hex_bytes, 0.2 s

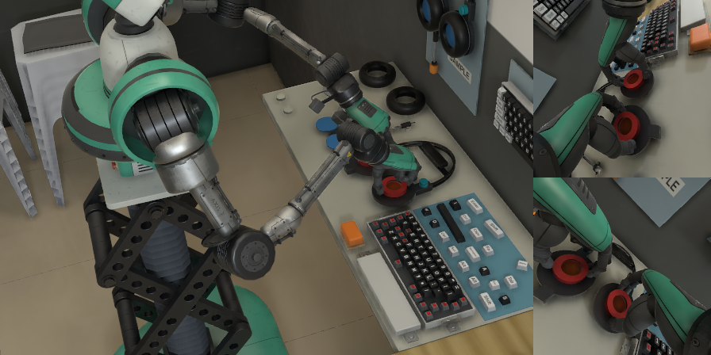R 178 1217 1319, -1 100 2, 89 0 45, 51, tips 15 13 124, 24 79 125, 7 80 125, -10 42 56, -22 42 51. L 136 1217 1428, 0 100 0, -84 0 55, 52, tips 16 -13 124, 24 -80 126, 6 -80 125, -10 -43 56, -22 -42 51. Base. Camera 1249, -6 66 75, 100 9 0

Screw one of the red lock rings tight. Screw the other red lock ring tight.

7FB7F87FE7EC81BBCA9F78008008008008008008008008008008008008008008008008008008008008009C7800800800800800800800800800800800800800800800800800800
